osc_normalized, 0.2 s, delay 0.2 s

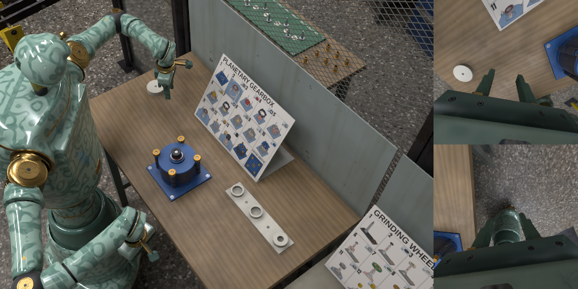R 369 -341 174, 1 1 -100, -50 -87 -1, 55. L 365 341 173, 1 -1 -100, -8 -100 1, 47. Base. Camera 639 -918 1511, -4 60 -80, 100 7 0

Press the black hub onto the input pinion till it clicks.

done
